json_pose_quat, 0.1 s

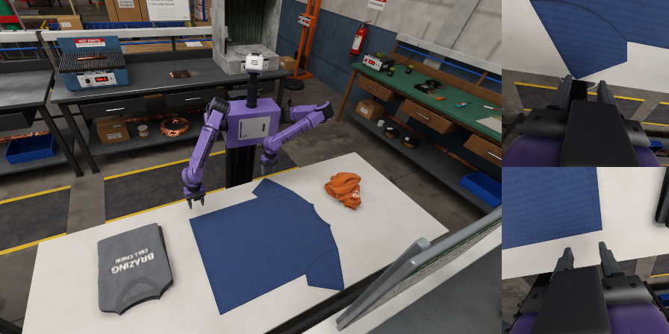R 482 -416 936, -1 0 -100, 10 -99 0, 50. L 341 29 935, 0 0 -100, 10 -99 0, 50. Base. Camera 1279 -454 1909, -69 27 -67, 31 95 7
{"right": {"position": [0.482, -0.416, 0.936], "rotation": [0.002, -0.999, -0.052, 0.004], "gripper": 0.050}, "left": {"position": [0.341, 0.029, 0.935], "rotation": [0.001, -0.999, -0.051, -0.001], "gripper": 0.050}, "base": [0.000, 0.000, 0.000]}

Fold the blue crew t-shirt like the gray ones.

{"right": {"position": [0.504, -0.425, 0.898], "rotation": [0.002, -0.998, -0.065, 0.004]}, "left": {"position": [0.336, 0.029, 0.899], "rotation": [0.001, -0.998, -0.064, -0.001]}}
